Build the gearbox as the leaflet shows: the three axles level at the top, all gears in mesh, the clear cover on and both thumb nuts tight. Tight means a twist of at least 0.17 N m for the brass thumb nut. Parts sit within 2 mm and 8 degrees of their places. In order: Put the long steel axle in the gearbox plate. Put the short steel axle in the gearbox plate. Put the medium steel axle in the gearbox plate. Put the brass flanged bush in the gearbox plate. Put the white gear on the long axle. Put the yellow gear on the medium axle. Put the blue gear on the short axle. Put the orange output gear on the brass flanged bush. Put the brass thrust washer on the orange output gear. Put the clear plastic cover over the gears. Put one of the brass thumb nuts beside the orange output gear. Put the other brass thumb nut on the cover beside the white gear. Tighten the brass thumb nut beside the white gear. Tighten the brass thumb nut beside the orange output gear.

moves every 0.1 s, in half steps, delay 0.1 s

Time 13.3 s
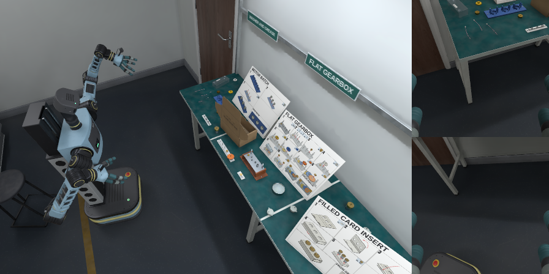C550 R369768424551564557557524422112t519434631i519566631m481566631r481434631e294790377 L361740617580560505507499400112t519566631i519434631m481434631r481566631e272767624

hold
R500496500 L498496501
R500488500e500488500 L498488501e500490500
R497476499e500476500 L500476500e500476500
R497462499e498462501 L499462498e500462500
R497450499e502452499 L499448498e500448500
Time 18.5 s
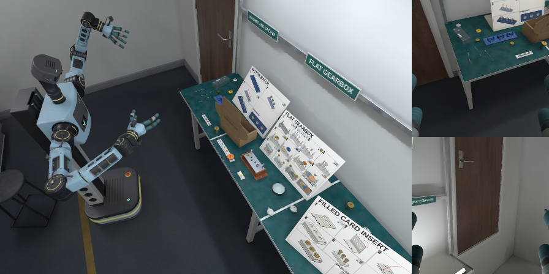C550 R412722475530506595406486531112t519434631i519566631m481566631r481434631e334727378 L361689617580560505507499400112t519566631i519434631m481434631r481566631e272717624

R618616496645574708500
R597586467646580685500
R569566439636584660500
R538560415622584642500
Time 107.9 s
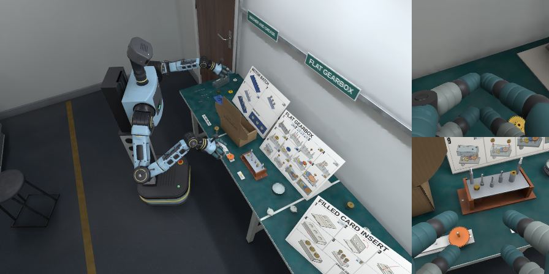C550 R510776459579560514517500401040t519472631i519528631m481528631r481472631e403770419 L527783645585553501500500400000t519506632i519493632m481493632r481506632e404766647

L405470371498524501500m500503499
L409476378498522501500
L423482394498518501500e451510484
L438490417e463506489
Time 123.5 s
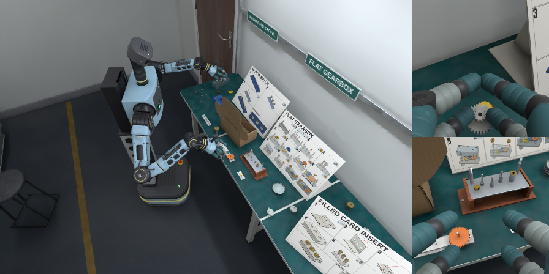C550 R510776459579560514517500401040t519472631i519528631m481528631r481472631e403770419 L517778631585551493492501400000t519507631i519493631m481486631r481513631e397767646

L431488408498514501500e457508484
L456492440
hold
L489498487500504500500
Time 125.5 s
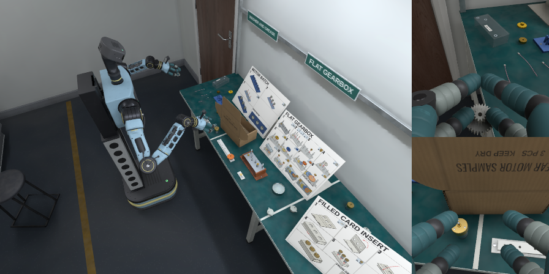C550 R491776511568560543553500415040t519472631i519528631m481528631r481472631e408770433 L427776652584551518521500402000t519507631i519493631m481486631r481513631e309769635

B495503509
B500509501
B501520498
B500532499
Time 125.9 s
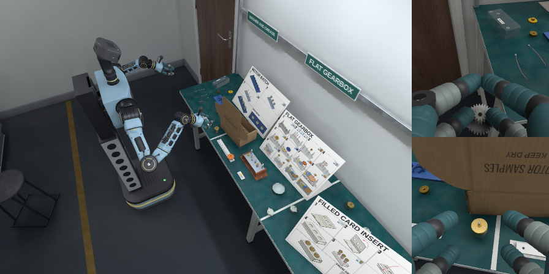C550 R488777517565560546557500418040t519472631i519528631m481528631r481472631e408770436 L419776655583551522525500403000t519507631i519493631m481486631r481513631e300769633

B500543500
B500552500
B500558500
B500562500
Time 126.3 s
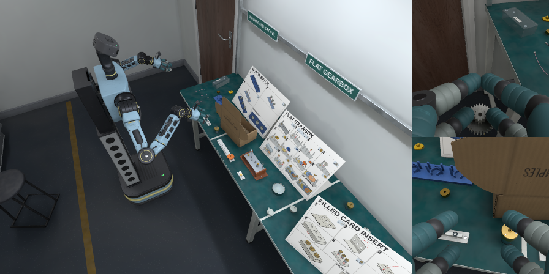C550 R479776536566560546557500418040t519472631i519528631m481528631r481472631e398770457 L410776674583551522525500403000t519507631i519493631m481486631r481513631e291769654

B500565500
B500565500
B500562500
B500557500
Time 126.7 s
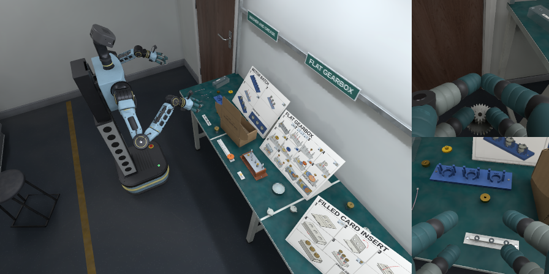C550 R470776557565560546557500418040t519472631i519528631m481528631r481472631e389770476 L400776696583552522525500403000t519507631i519493631m481486631r481513631e282769673

B500550500
B500540500
B500530500
B500518500
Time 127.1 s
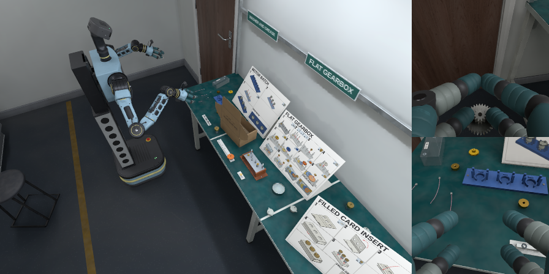C550 R460776578566560545557500418040t519472631i519528631m481528631r481472631e380770496 L391776716583551521525500403000t519507631i519493631m481486631r481513631e273769693

B502508500
B510504500
B523508500
B537514500
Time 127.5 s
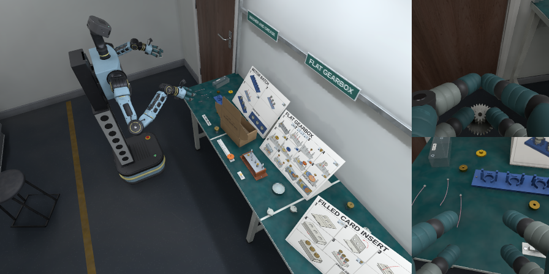C550 R459776582566560546557500418040t519472631i519528631m481528631r481472631e379770501 L390775720583551522525500403000t519507631i519493631m481486631r481513631e272769698

B547519500
B552522500
B553522500
B548519500
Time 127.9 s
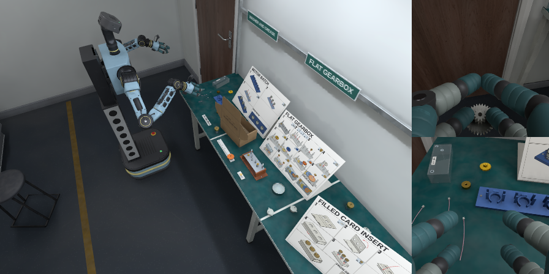C550 R474776597565560545557500418040t519472631i519528631m481528631r481472631e393770515 L404776735583552522525500403000t519507631i519493631m481486631r481513631e286769712

B539515501
B527511501
B513505500
hold
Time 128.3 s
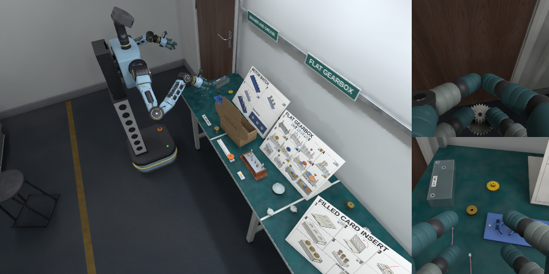C550 R487777611565561545557500418040t519472631i519528631m481528631r481472631e406770529 L417776749583552522525500403000t519507631i519493631m481486631r481513631e298769725

hold
hold
hold
hold
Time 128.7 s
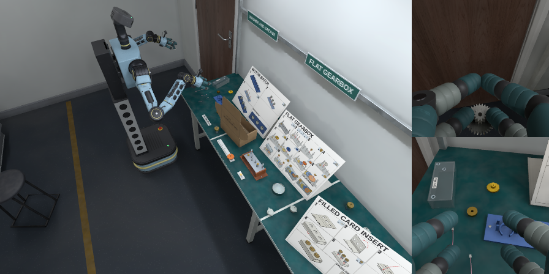C550 R486776610566560546557500418040t519472631i519528631m481528631r481472631e406770529 L417775748583551522525500403000t519507631i519493631m481486631r481513631e299769726

hold
hold
hold
hold
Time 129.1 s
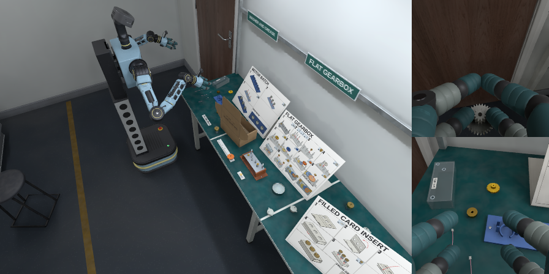C550 R487776610565560546557500418040t519472631i519528631m481528631r481472631e406770529 L417776749583551522525500403000t519507631i519493631m481486631r481513631e299769726

hold
R517508514500508500500t500504500i500496500m500496500r500504500
R534520529502520499500t500503500i500498500m500498500r500502500
R555546548501538497500t500507499i500488498m500489498r500512498
